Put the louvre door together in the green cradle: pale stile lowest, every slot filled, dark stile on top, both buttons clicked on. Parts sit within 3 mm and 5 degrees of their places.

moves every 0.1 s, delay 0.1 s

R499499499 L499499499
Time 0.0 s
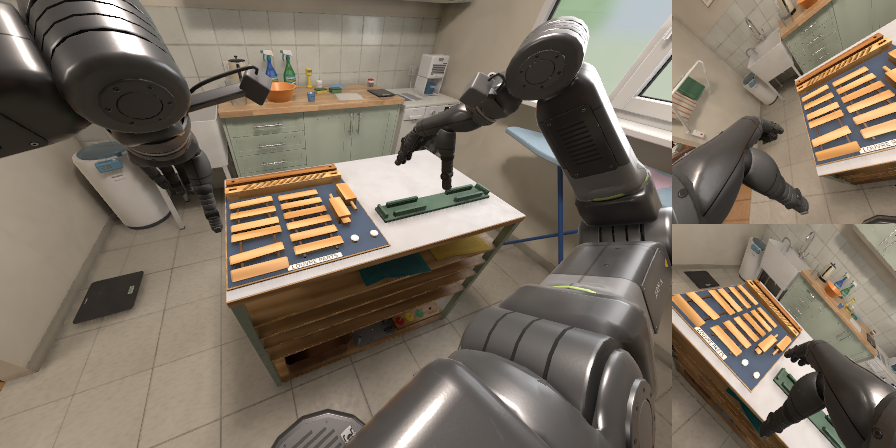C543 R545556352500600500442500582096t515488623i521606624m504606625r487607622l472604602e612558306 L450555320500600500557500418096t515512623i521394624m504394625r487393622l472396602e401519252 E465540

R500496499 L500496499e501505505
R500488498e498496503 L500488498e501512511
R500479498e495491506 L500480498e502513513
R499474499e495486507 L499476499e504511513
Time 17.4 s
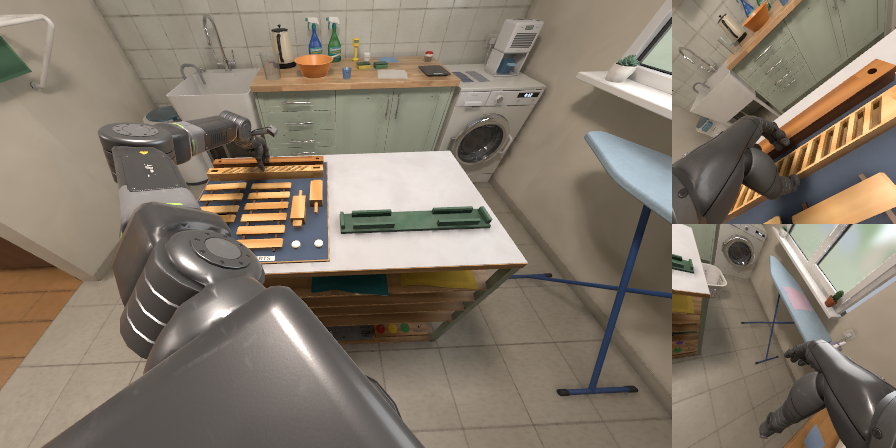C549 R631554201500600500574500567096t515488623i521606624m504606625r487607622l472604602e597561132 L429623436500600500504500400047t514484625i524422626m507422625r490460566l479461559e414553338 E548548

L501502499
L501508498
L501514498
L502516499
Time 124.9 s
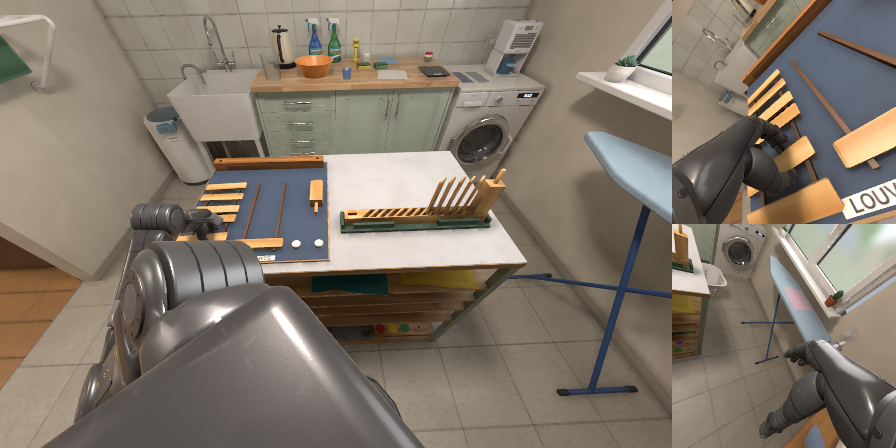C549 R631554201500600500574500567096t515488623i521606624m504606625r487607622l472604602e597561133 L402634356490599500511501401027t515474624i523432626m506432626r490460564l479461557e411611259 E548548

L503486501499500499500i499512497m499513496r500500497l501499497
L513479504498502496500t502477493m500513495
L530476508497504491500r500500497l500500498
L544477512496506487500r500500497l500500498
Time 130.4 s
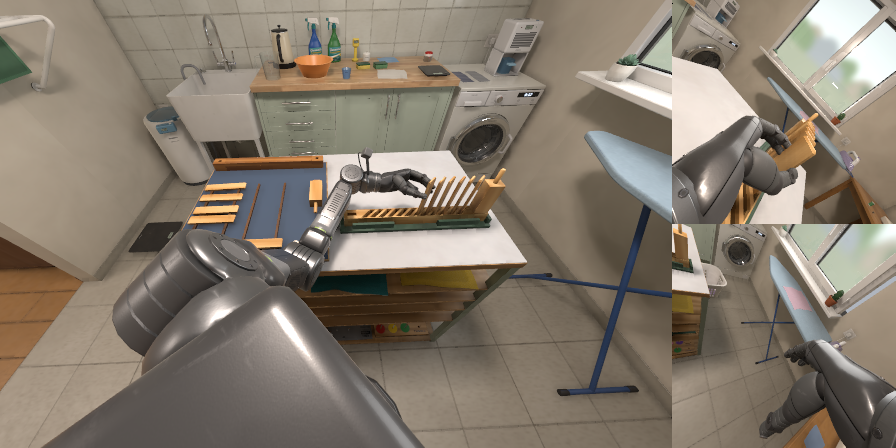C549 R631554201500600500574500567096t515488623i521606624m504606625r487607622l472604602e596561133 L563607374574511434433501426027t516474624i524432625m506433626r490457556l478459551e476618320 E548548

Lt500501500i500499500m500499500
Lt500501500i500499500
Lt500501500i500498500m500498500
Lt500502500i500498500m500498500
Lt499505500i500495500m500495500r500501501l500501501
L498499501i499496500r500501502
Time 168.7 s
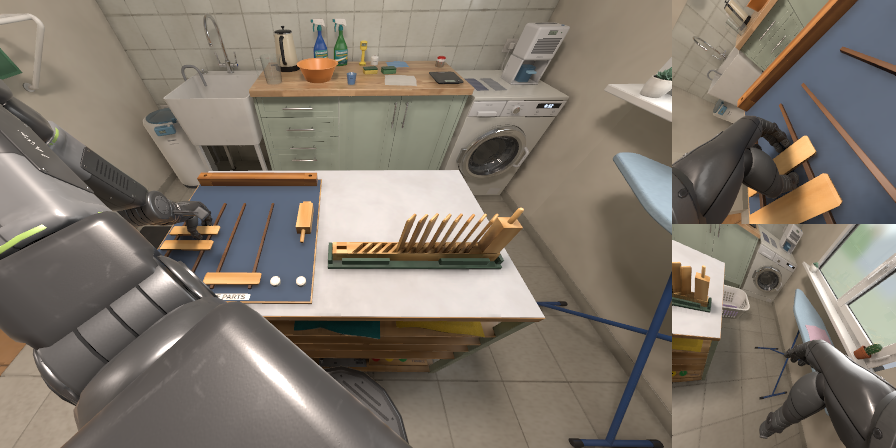C549 R634554229500600500559500581096t515488623i521606624m504606625r487607622l472604602e615561155 L394633362490599500501500400034t515478625i524428626m506429626r490460566l478460559e399513310 E536548

Lt500495500i500506500m500507499
Lt500500499i500506500m500501499
Lt501494498i500502499m500503498
Lt502484496i499504498m500506497r500500498l501500499
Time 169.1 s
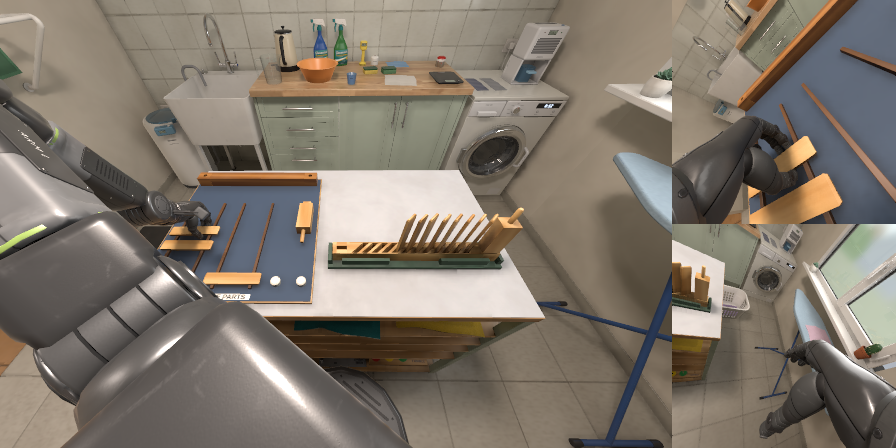C549 R634554229500600500559500581096t515488623i521606624m504606625r487607622l472604602e615561155 L394633362490599500501500400029t514477625i524433626m506432626r490460566l478460559e399513310 E536548

Lt503475493i499508497m500510496r500500497l501500497
L502495501500500499500t502475493i499511497m499511496
L503486503499501499500m499512496r500500497
L512479512498502495500t502477493r500500497l500500498
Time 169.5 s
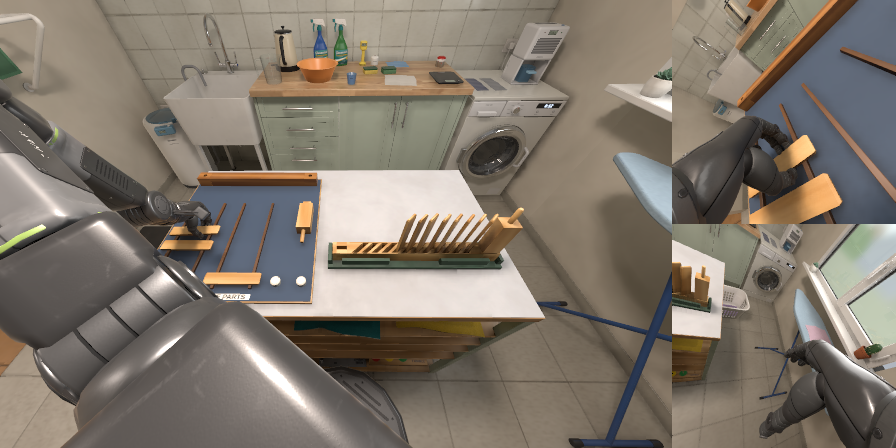C549 R634554229500600500559500581096t515488623i521606624m504606625r487607622l472604602e615561155 L394632362490600500501500400027t515474624i524432625m506432625r490460563l479460556e399512309 E536548

L525476524496504490500l500500498
L538476529494506486500r500500497l500499498
L544477528493507485500
L550478524493507484500r500499497l500499498
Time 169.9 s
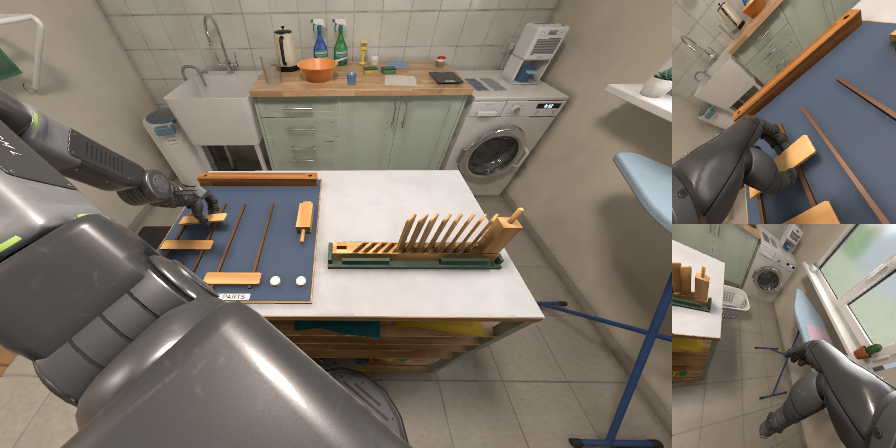C549 R634554229500600500559500581096t515488623i521606624m504606625r487607622l472604602e615561155 L405623370504600494494494400027t515474624i524432625m506432625r490460560l479460554e396512304 E536548

L551479519493507483500
L554480516493507483500
L556481513494507483500r499499499l500499498
L556482509494507484500
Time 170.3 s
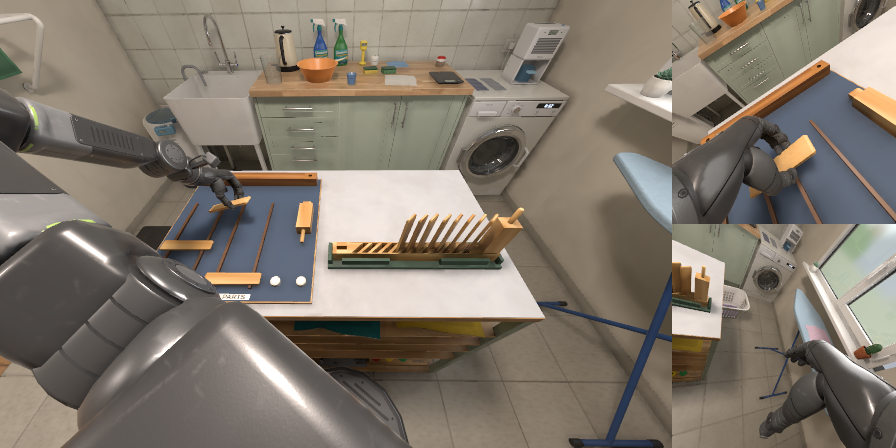C549 R634554229500600500559500581096t515488623i521606624m504606625r487607622l472604602e615561155 L427615377525595483482487402027t515474624i524432625m506432625r490459557l478459552e392519304 E536548

L556482507493507483500
L557483505493507483500t501477493i498511497r500499499e499523514
L557484503493507483500
L556486501493507484500
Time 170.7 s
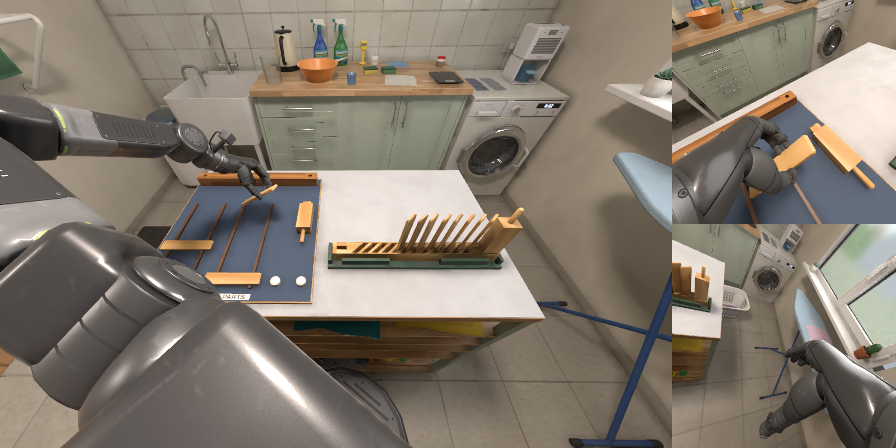C549 R634554229500600500559500581096t515488623i521606624m504606625r487607622l472604602e615561155 L449608379544585471470484406027t515474624i524432625m506432625r490458556l478458551e391528309 E536548

L556487499493507484500
L557487496493507483500
L557488494494507483500
L557490491494507484500
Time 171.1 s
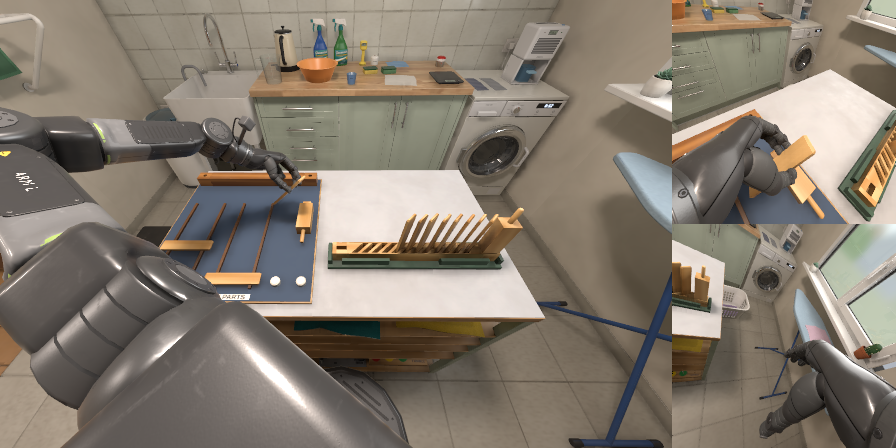C549 R634554229500600500559500581096t515488623i521606624m504606625r487607622l472604602e615561155 L472602377558570458457483412026t514474624i523432625m506432625r490458556l478458551e392544315 E536548

L557490489493507484500
L557491486493507483500
L556493483493506483500
L555495479493507483500
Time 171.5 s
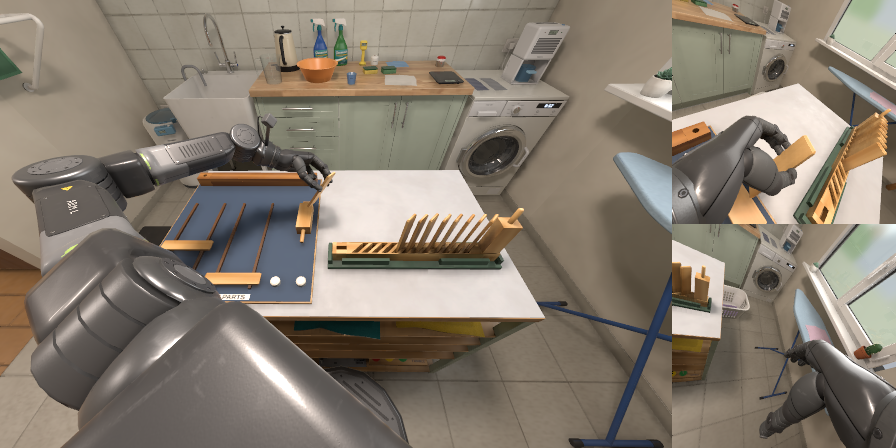C549 R634554229500600500559500581096t515488623i521606624m504606625r487607622l472604602e615561155 L495598371567552447445487418026t514474624i523432625m506432625r490458556l478458551e398565321 E536548

L554496475493507484500
L551499471493507484500
L549501467493506484500
L545505463493506484500
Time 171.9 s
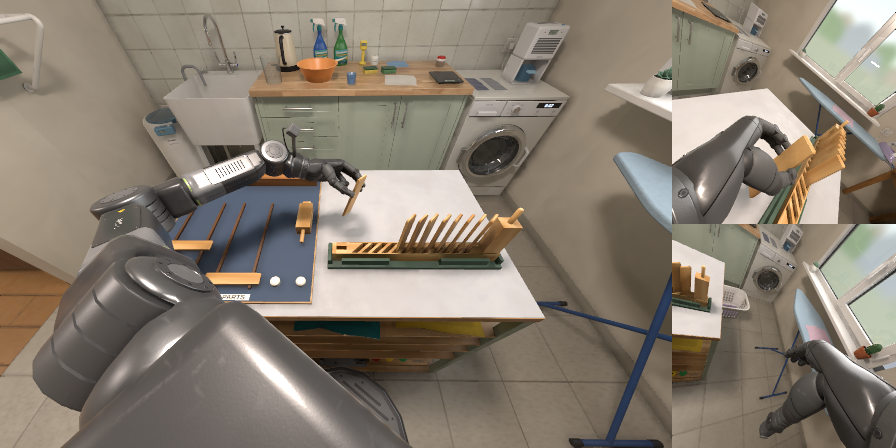C549 R634554229500600500559500581096t515488623i521606624m504606625r487607622l472604602e614561155 L516596360570531436435492425026t514474624i523432625m506432625r490458556l478458551e407583323 E536548

L540507459494506484500
L532508460495505487500e517533490
L521507467497503492500
L511505479
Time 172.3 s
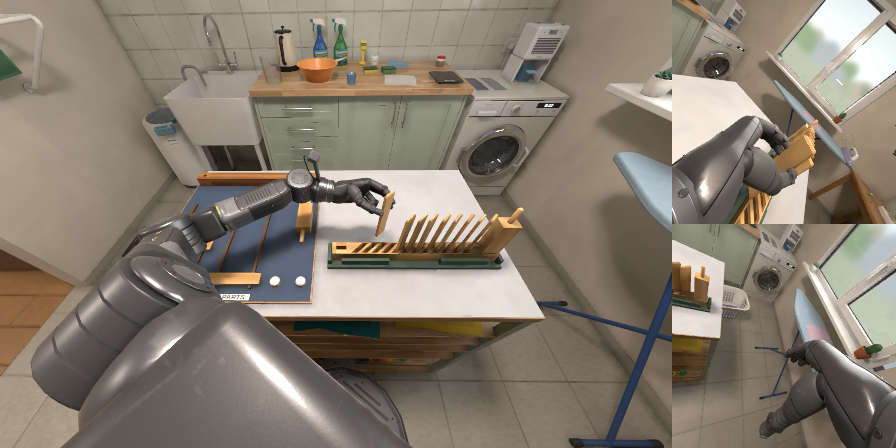C549 R634554229500600500559500581096t515488623i521606624m504606625r487607622l472604602e614561155 L531598345569512429428500430026t514474624i523432625m506432625r490458556l478458551e414596320 E536548

hold
hold
hold
L500500501
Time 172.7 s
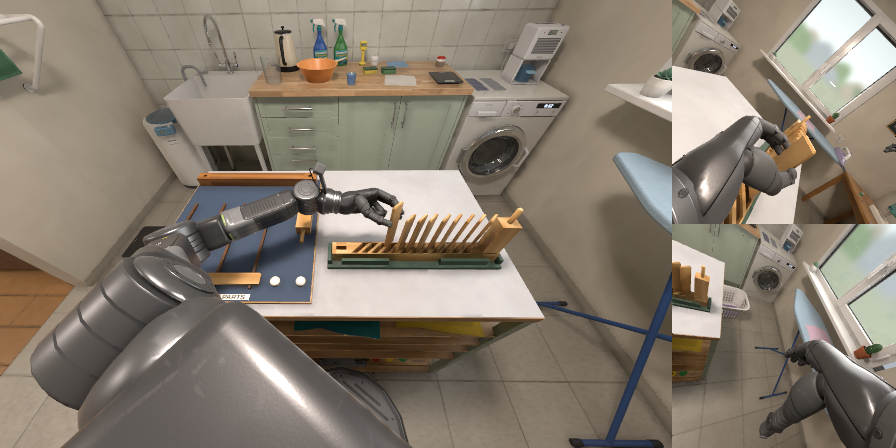C549 R634554229500600500559500581096t515488623i521606624m504606625r487607622l472604602e614561155 L532599341569511428428500431026t514474624i523432625m506432625r490458556l478458551e414597320 E536548

hold
hold
hold
L499500501
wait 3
L502500498500500501500
L504500497501499502500
L505500496502499502500
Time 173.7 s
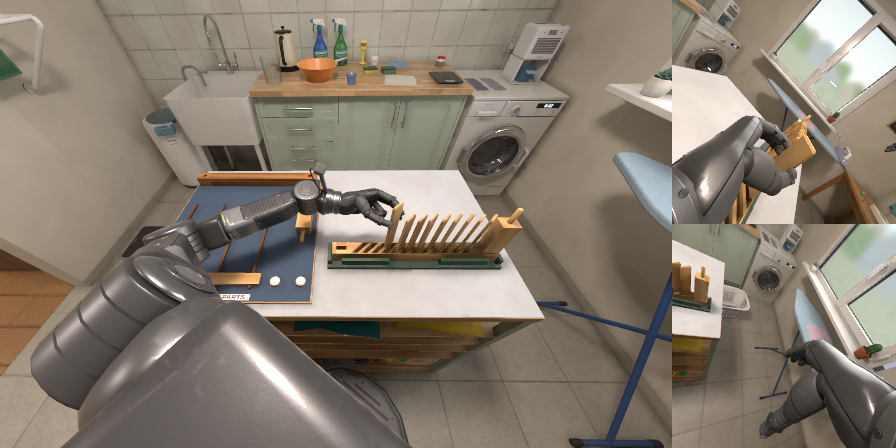C549 R634554229500600500559500581096t515488623i521606624m504606625r487607622l472604602e614561155 L533599340569512429428500430026t514474624i523432625m506432625r490458556l478458551e414596320 E536548

L504500496502499501500
L503503498
L501506500
L500511501
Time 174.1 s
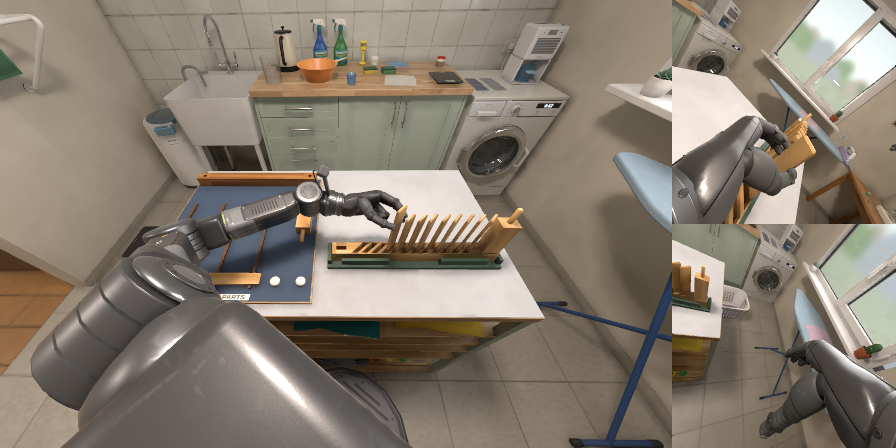C549 R634554229500600500559500581096t515488623i521606624m504606625r487607622l472604602e614561155 L534601339570514430429501430026t514474624i523432625m506432625r490458556l478458551e414597320 E536548

L499514500
L500516500
L500515501
L500510501
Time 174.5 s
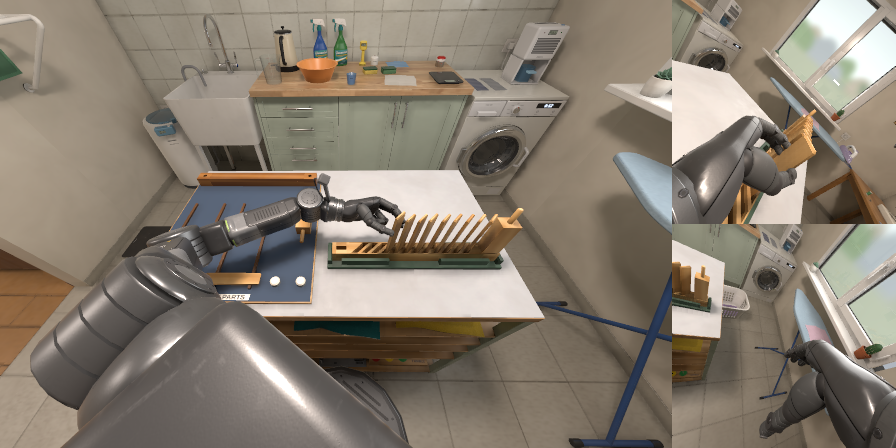C549 R634554229500600500559500581096t515488623i521606624m504606625r487607622l472604602e614561155 L534607339570514430429501430026t514474624i523432625m506432625r490458556l478458551e416600318 E536548

L499504501500500501500
hold
hold
hold
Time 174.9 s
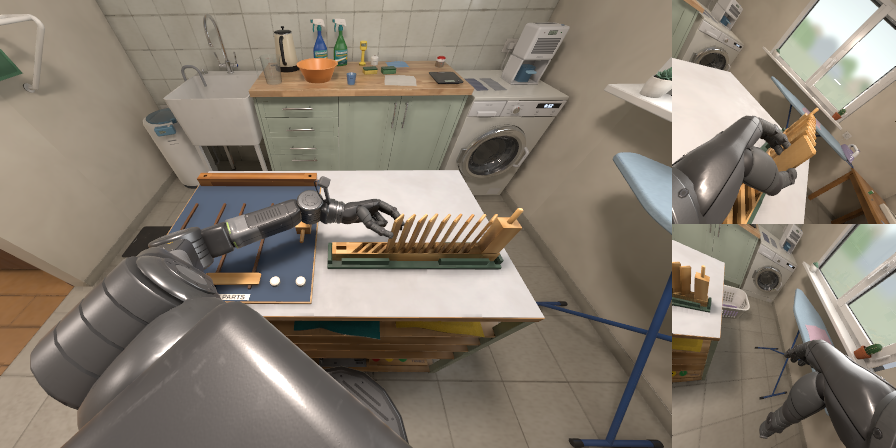C549 R634554229500600500559500581096t515488623i521606624m504606625r487607622l472604602e614561155 L534607339570514430429500430026t514474624i523432625m506432625r490458556l478458551e416600318 E536548

L500501500t501488497i500506498m500506498
L500502500t499500500i499500500m500501500
Lt500501500i500499500m500499500
Lt500501500i500498500m500498500
Lt500501500i500498500m500498500
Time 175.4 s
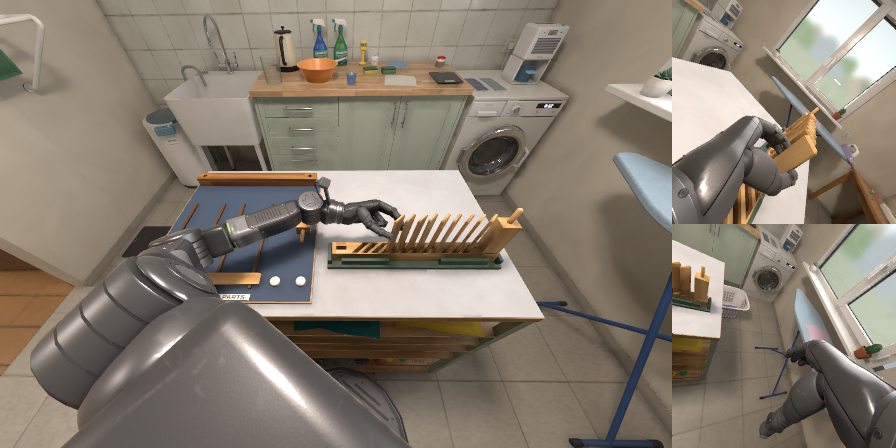C549 R634554229500600500559500581096t515488623i521606624m504606625r487607622l472604602e614561155 L534608339570515430429500430031t515476625i523430625m506430626r490458556l478458551e416600318 E536548

Lt500502500i500497500m500498500
L500499501t500505500i500496500m500496500r500500503l500501503
L499499502t500504500i500497500r500501504
L492497509r500503504l501502506
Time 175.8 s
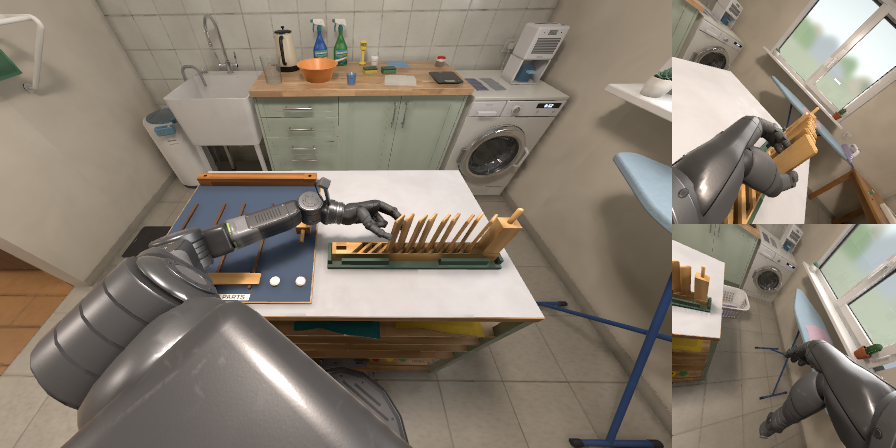C549 R634554229500600500559500581096t515488623i521606624m504606625r487607622l472604602e614561155 L534608339570515430429500430038t515480624i523426625m506427626r490458559l478459553e416600318 E536548

L484495518r500501505l500501503
L476491530502498505500l500500503e488479508
L471488540505496510500r500499503l500500502e483467513
L465487544506494514500r500500502e479458514
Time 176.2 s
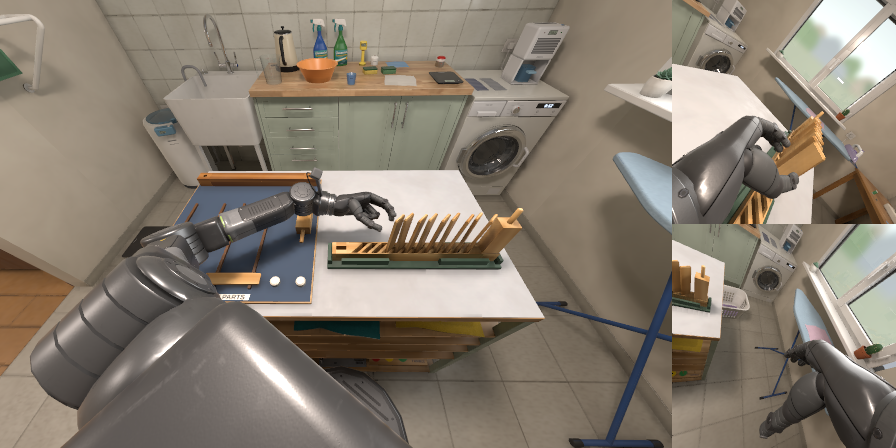C549 R634554229500600500559500581096t515488623i521606624m504606625r487607622l472604602e614561155 L526605349570521432431498428039t515480624i523426625m506426626r490459563l478460557e412593320 E536548

L460489542506493515500r500500502e477457509
L454491536507493516500l501500501
L450493531507493516500r500500501
L447496525507493516500
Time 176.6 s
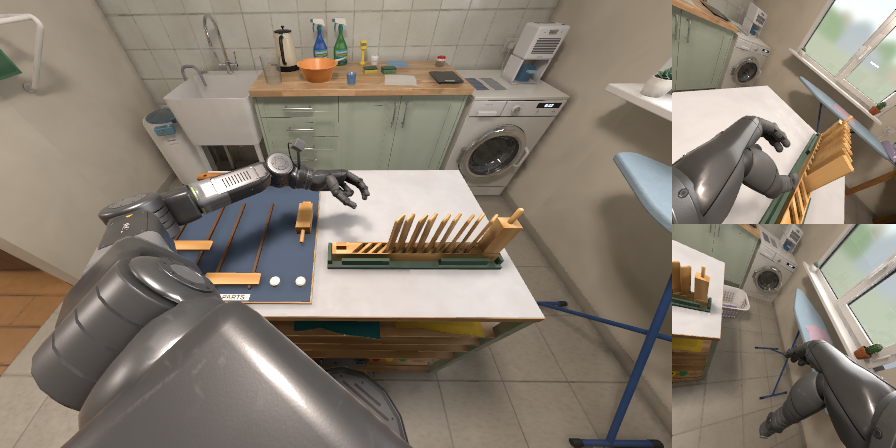C549 R634554229500600500559500581096t515488623i521606624m504606625r487607622l472604602e614561155 L508603365570542442439491421040t515480624i523426625m506426626r490459565l479460559e402576322 E536548

L445498520507493516500l500501501
L444500516507493517500
L444502511507493517500
L444503508507493516500e491426487
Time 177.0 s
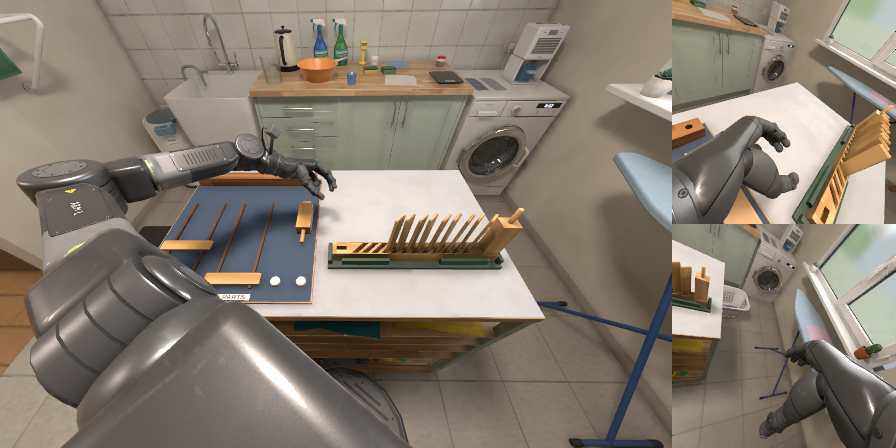C549 R634554229500600500559500581096t515488623i521606624m504606625r487607622l472604602e615561155 L486603372563562453450486414040t515480624i523426625m506426626r490460566l479461559e393552318 E536548

L443504505507493517500e494436482
L442505503507493516500e493456478
L442507500507493517500e491468475
L442508498507493517500e492473475
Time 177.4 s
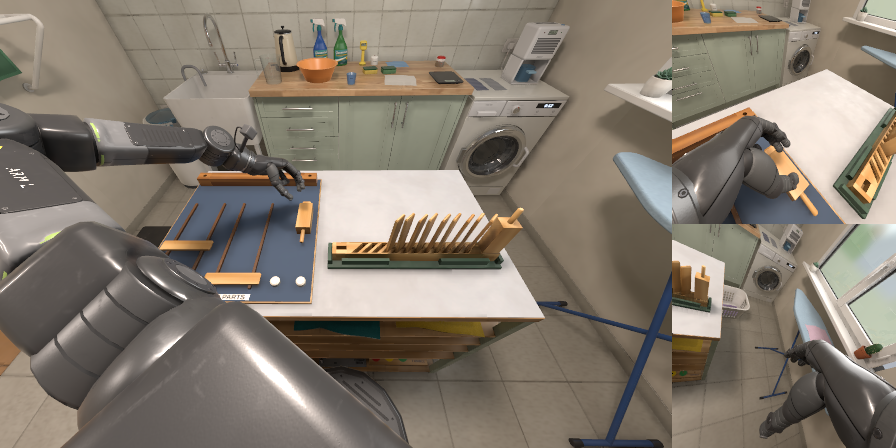C549 R634554229500600500559500581096t515488623i521606624m504606625r487607622l472604602e614561155 L462606374551579467463486408040t515480624i523426625m506426626r490460566l478461559e390531309 E536548

L444508495506493516500
L444510492506493516500
L445510490507493517500
L446511488507494517500
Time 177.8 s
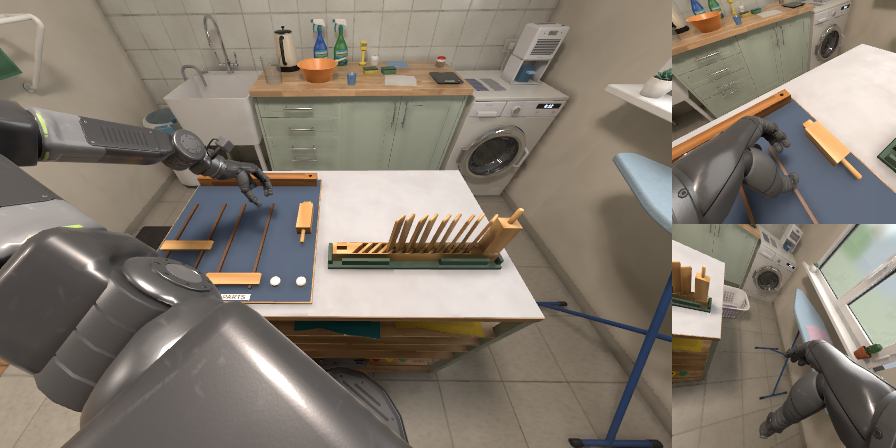C549 R634554229500600500559500581096t515488623i521606624m504606625r487607622l472604602e615561155 L439611371535591479475487404040t515480624i523426625m506426626r490460566l478461559e389520300 E536548

L446512486507493517500
L447514484506493517500
L449515481506493517500
L451516478506493517500
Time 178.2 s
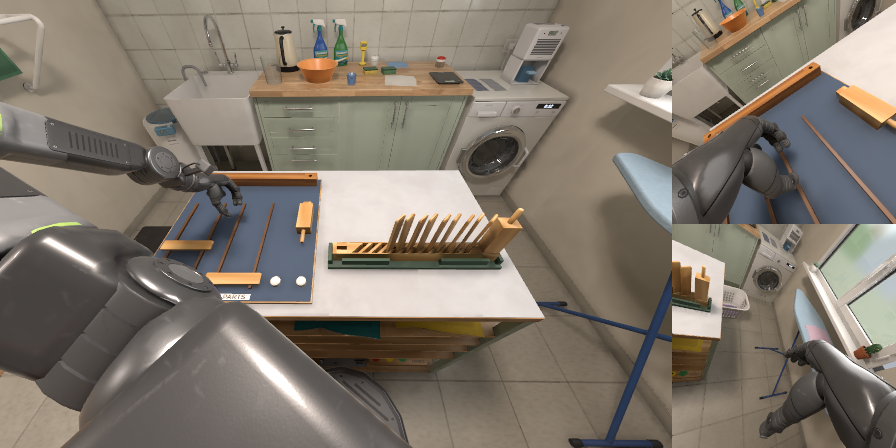C549 R634554229500600500559500581096t515488623i521606624m504606625r487607622l472604602e615561155 L417616366515598490487492401040t515480624i523426625m506426626r490460566l478461559e393510296 E536548

L453517474507493516500e520479509
L458518470506494516500e519486515
L463518467506494514500e515494517
L472516470504496510500e507499513
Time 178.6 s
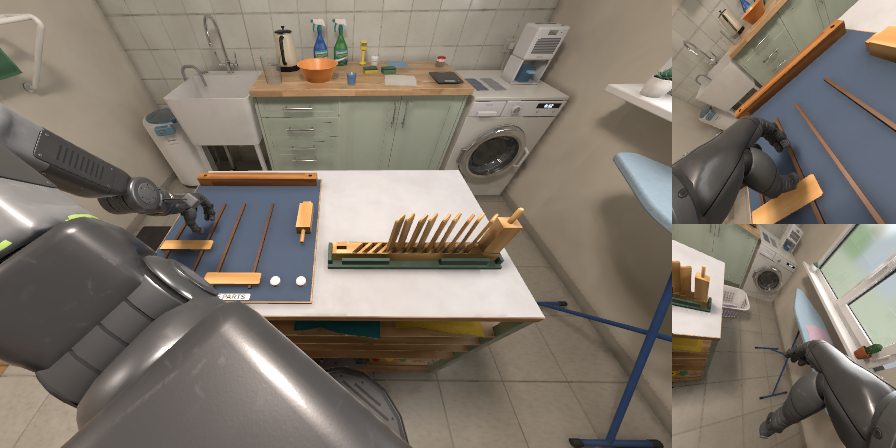C549 R634554229500600500559500581096t515488623i521606624m504606625r487607622l472604602e615561155 L398624354494600500497500400040t515480624i523426625m506426626r490460566l478461559e400504301 E536548

L483512476502498505500e499504504
L493506487e497503499
Le499501499
hold
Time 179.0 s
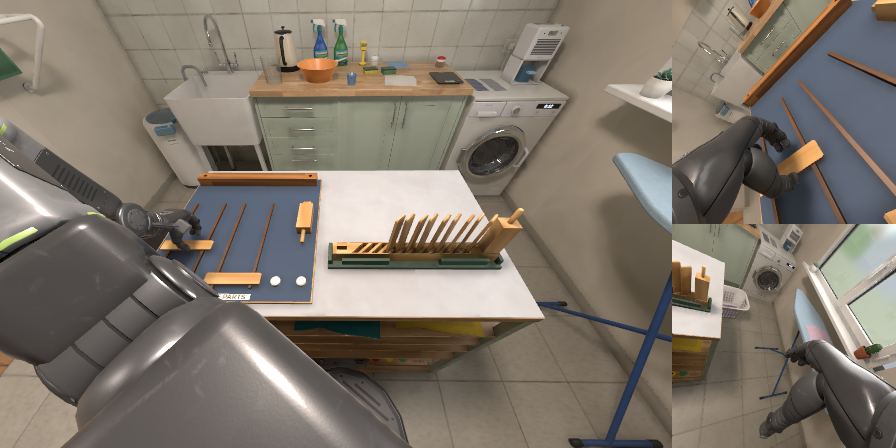C549 R634554229500600500559500581096t515488623i521606624m504606625r487607622l472604602e615561155 L394627348490599502499502400040t515480624i523426625m506426626r490460566l478461559e400505302 E536548

L501500501
hold
L501504501
L501510501
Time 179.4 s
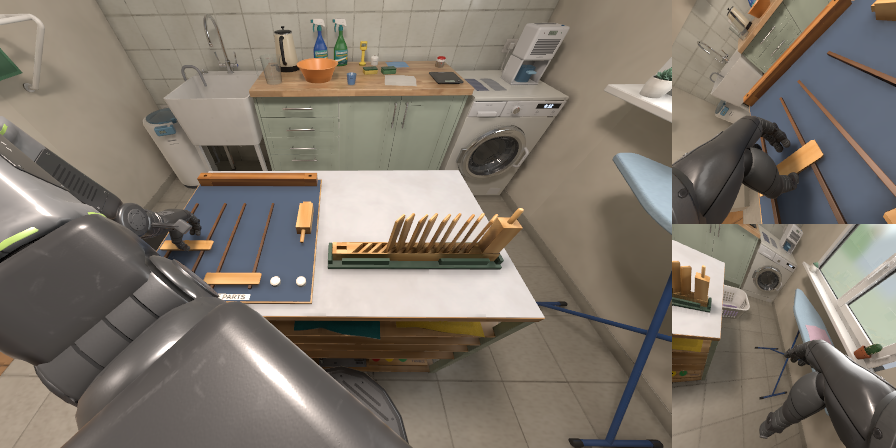C549 R634554229500600500559500581096t515488623i521606624m504606625r487607622l472604602e615561155 L394627348490599502499501400040t515480624i523426625m506426626r490460566l478461559e399506302 E536548

L501515501
L501515501
L501512501
hold
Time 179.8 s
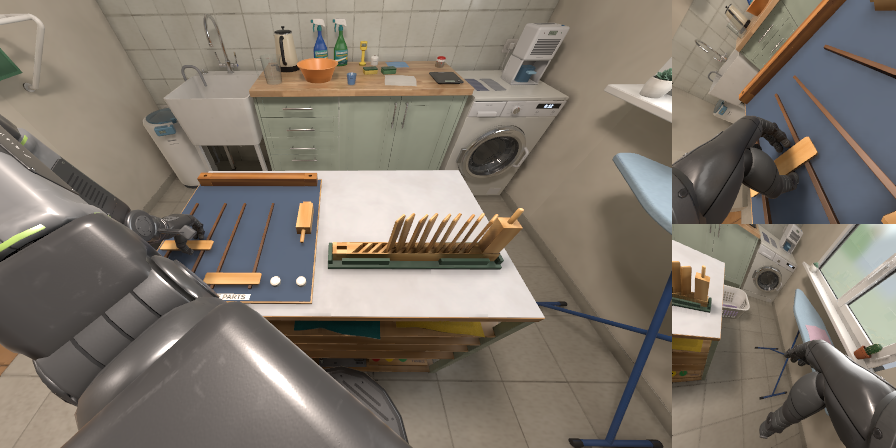C549 R634554229500600500559500581096t515488623i521606624m504606625r487607622l472604602e615561155 L394633348490599501499501400040t515480624i523426625m506426626r490460566l478461559e398510306 E536548

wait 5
L501499501
hold
hold
hold
Lt500495500i500504500m500506500
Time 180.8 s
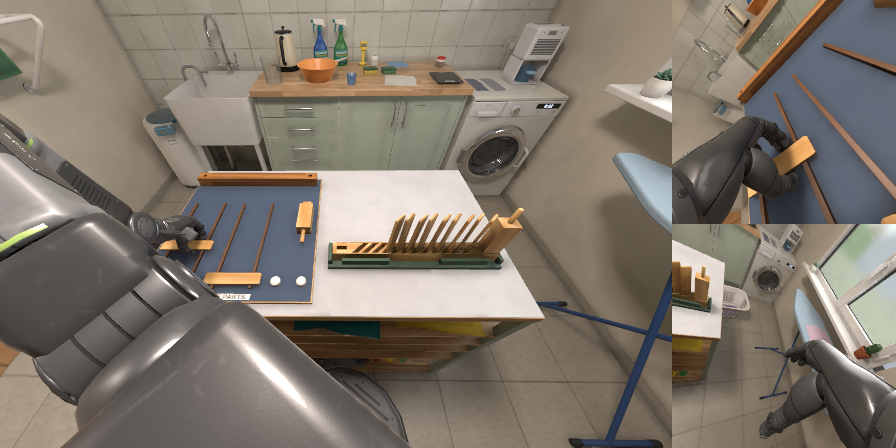C549 R634554229500600500559500581096t515488623i521606624m504606625r487607622l472604602e615561155 L394633348490599501499501400040t515480624i523426625m506426626r490460566l478461559e398511306 E536548

hold
Lt500495500i500504500m500506500
Lt500495500i500504500m500506500
Lt500501500i500504500m500501499
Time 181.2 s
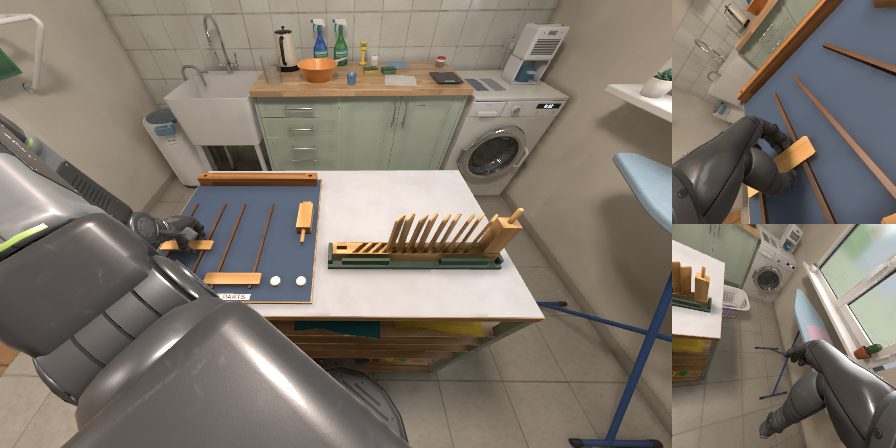C549 R634554229500600500559500581096t515488623i521606624m504606625r487607622l472604602e615561155 L394633348490599502499501400030t515476625i523431625m506432626r490460566l478461559e398511306 E536548

Lt500501500i500505500
Lt501493498i500501499m500504498
Lt502482496i500504499m500509498r500500498l500499498
Lt502475493i499507498m500512497r500500497l501500497
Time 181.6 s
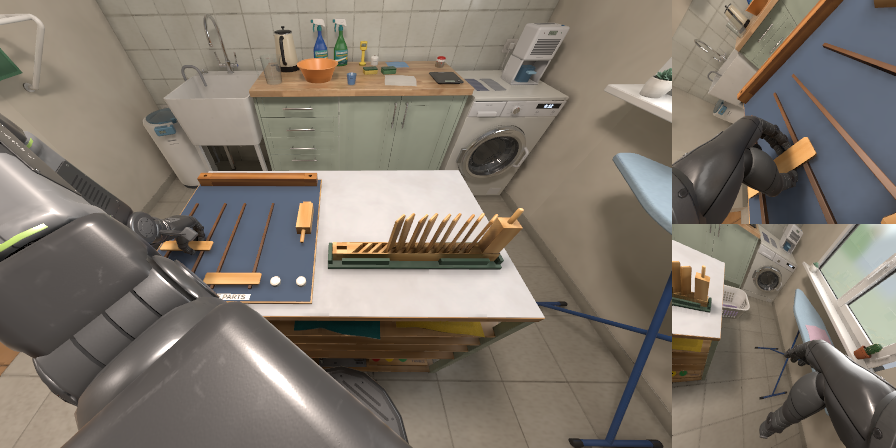C549 R634554229500600500559500581096t515488623i521606624m504606625r487607622l472604602e615561155 L394633348490599501499501400028t515475624i524432625m506433625r490460565l478461559e398511306 E536548

Lt502476493i499510498m499513496l501499497
L501495502i499511497m499513495r500500497l501499498
L502487504r500500497l501499498
L506482516498501496500l500500498
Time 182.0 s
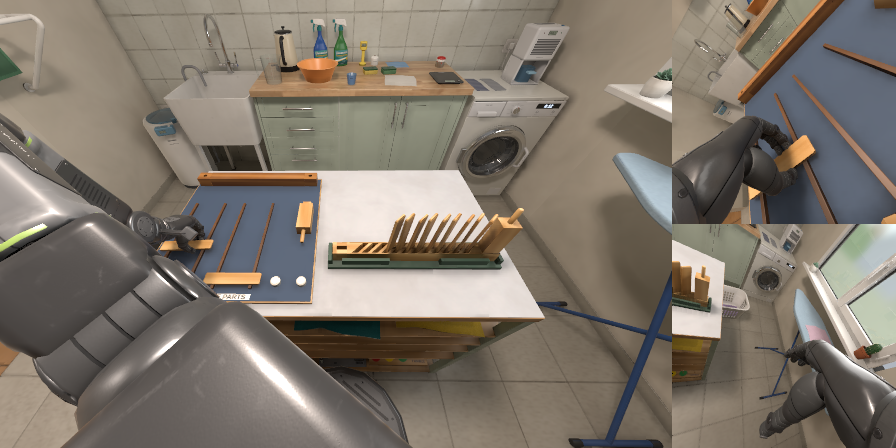C549 R634554229500600500559500581096t515488623i521606624m504606625r487607622l472604602e615561155 L394631348490599502499501400027t515474624i524433625m506433626r490459561l479460556e399509305 E536548

L514482532496504491500r500500497l500500498
L520484545494505488500
L526485549494506487500i498510497r500499497l500499498
L530484547494506487500e473535486
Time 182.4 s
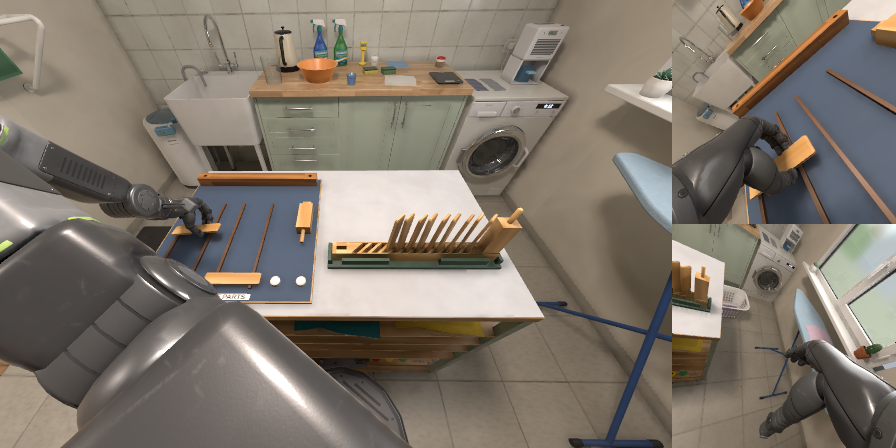C549 R634554229500600500559500581096t515488623i521606624m504606625r487607622l472604602e615561155 L402625363504600495492495400027t515475624i524433625m506433626r490459559l479459553e392513298 E536548

L535482544494506486500e480537497
L540481540494506485500r500499499l500499498e489534509
L544482536494506486500e495532516
L546483532494506486500e499530520
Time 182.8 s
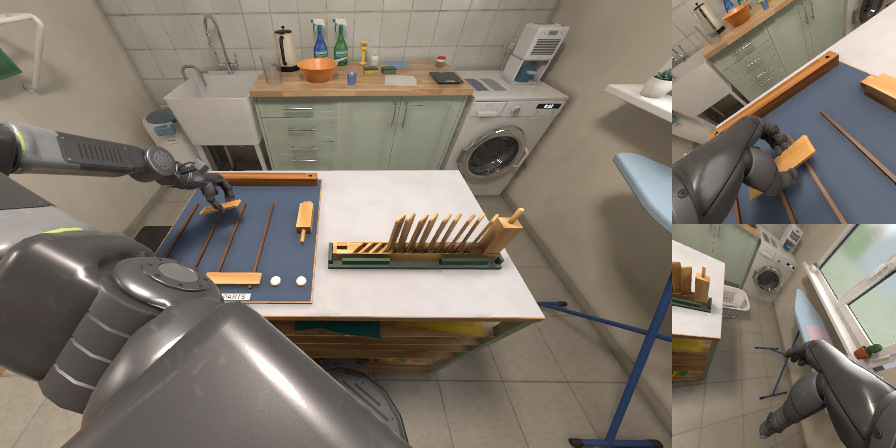C549 R634554229500600500559500581096t515488623i521606624m504606625r487607622l472604602e615561155 L417618379523596486482489402026t515475624i523433625m506433625r490458557l478458551e387526300 E536548

L548483529494506486500t501477493r499499499
L549483525494506485500
L552483522494506485500
L553483518494506486500
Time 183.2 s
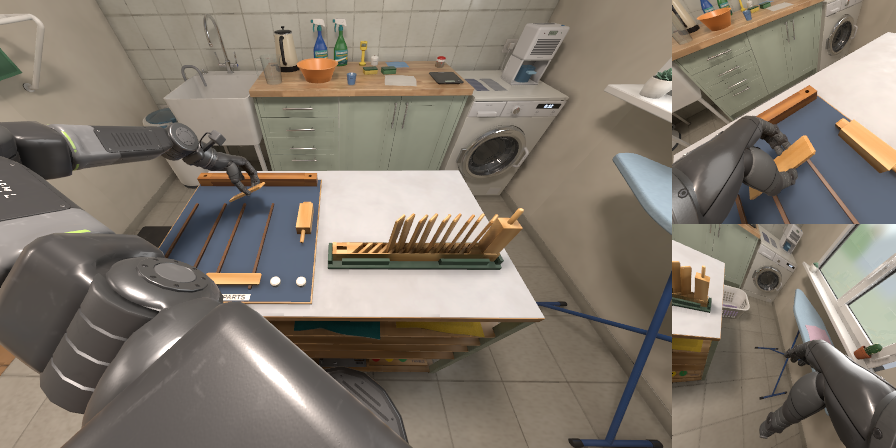C549 R634554229500600500559500581096t515488623i521606624m504606625r487607622l472604602e615561155 L437611389540588475472486405026t515475624i523433625m506433626r490457556l478458551e388539309 E536548

L554484514494506486500
L555485510494506486500
L556485507494506486500
L556486502494506486500
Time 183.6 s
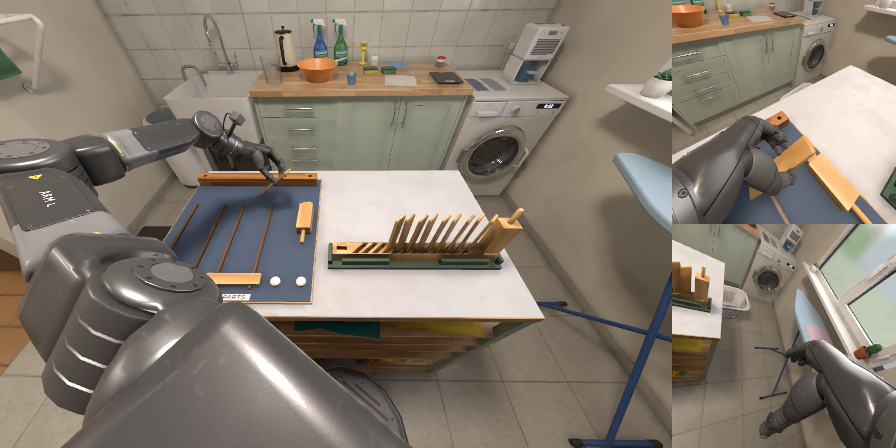C549 R634554229500600500559500581096t515488623i521606624m504606625r487607622l472604602e615561155 L459605392553577464461484409026t515475624i523433625m506433626r490457556l478458551e393552318 E536548

L556487498494506486500
L557488493494506485500
L556489489494506485500
L555492483494506486500
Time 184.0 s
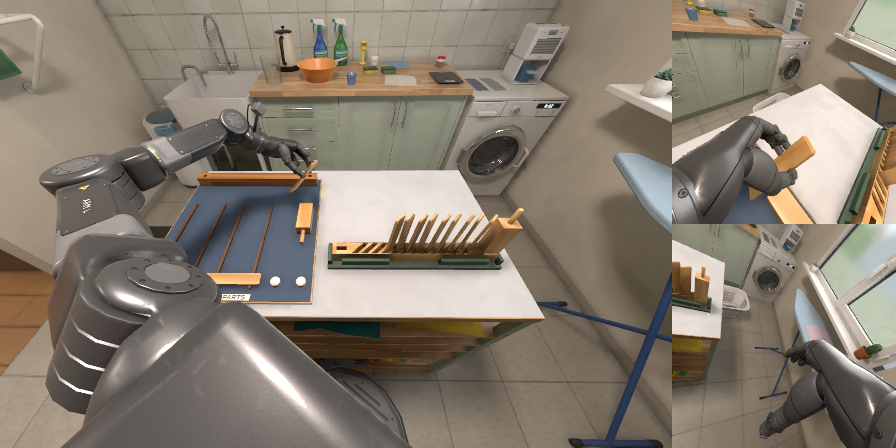C549 R634554229500600500559500581096t515488623i521606624m504606625r487607622l472604602e615561155 L481600389563562453450485415026t515475624i523433625m506433626r490457556l478458551e400562324 E536548

L553492479494506486500
L550494474494505486500
L548496468494506485500
L545499464494506485500
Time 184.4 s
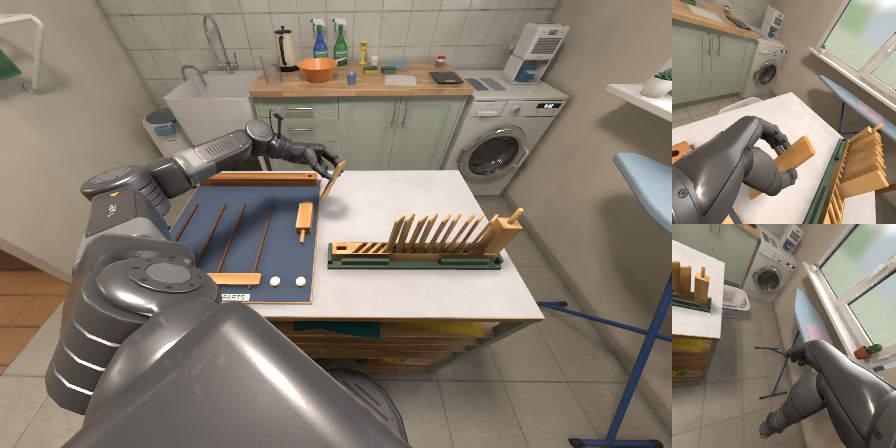C549 R634554229500600500559500581096t515488623i521606624m504606625r487607622l472604602e614561155 L502597379569545443441489420026t515475624i523433625m506433626r490457556l478458551e405570327 E536548

L541500461494506486500
L537502457493506486500
L533504453493506486500
L529506450494506486500m499514494e505535487
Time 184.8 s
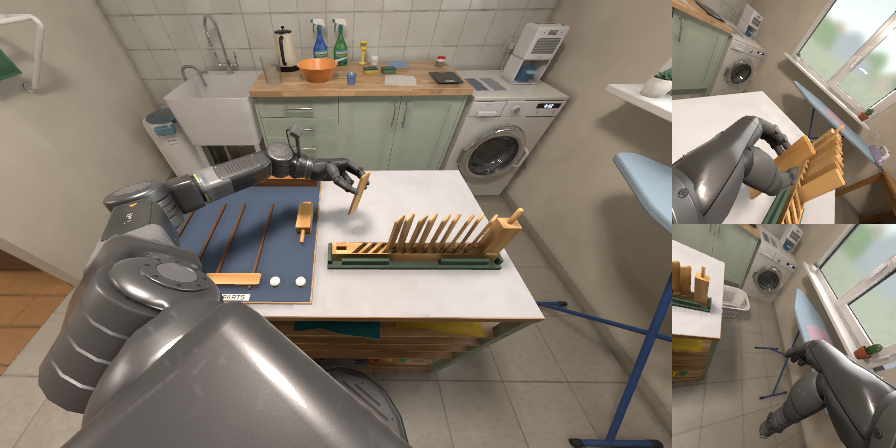C549 R634554229500600500559500581096t515488623i521606624m504606625r487607622l472604602e614561155 L517597361570525434433494426026t515475624i523433625m506433626r490457556l478458551e408578326 E536548

L524507450495505488500e505543481
L518507455496504490500e505542478
L512505466497502494500e503528482
L507503479498501497500
